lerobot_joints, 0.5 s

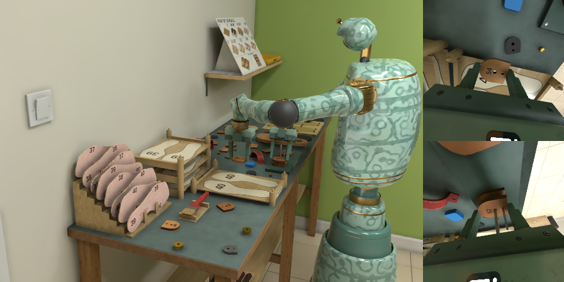R joints 58 9 -73 107 85 -97 -154, 354 109 48, 0 45 -89, -100 0 0, 58. L joints 90 54 -92 103 115 -100 -9, 479 276 81, 1 0 -100, -100 0 -1, 55. Torso joints 333. Base. Camera -14 1798 645, 36 -89 -30, -93 -38 2
{"right_j1.pos": 58.0, "right_j2.pos": 8.9, "right_j3.pos": -73.3, "right_j4.pos": 106.9, "right_j5.pos": 85.4, "right_j6.pos": -97.3, "right_j7.pos": -153.8, "right_grip.pos": 53, "left_j1.pos": 90.0, "left_j2.pos": 53.7, "left_j3.pos": -92.0, "left_j4.pos": 103.2, "left_j5.pos": 114.7, "left_j6.pos": -100.0, "left_j7.pos": -9.2, "left_grip.pos": 50, "t1.pos": 333.1, "forward.pos": 0.0, "left.pos": 0.0, "turn_left.pos": 0.0}

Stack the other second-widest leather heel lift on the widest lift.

{"right_j1.pos": 56.9, "right_j2.pos": 9.1, "right_j3.pos": -73.5, "right_j4.pos": 106.1, "right_j5.pos": 84.0, "right_j6.pos": -96.0, "right_j7.pos": -155.3, "right_grip.pos": 64, "left_j1.pos": 90.0, "left_j2.pos": 53.7, "left_j3.pos": -92.0, "left_j4.pos": 103.2, "left_j5.pos": 114.7, "left_j6.pos": -100.0, "left_j7.pos": -9.2, "left_grip.pos": 41, "t1.pos": 333.1, "forward.pos": 0.0, "left.pos": 0.0, "turn_left.pos": 0.0}
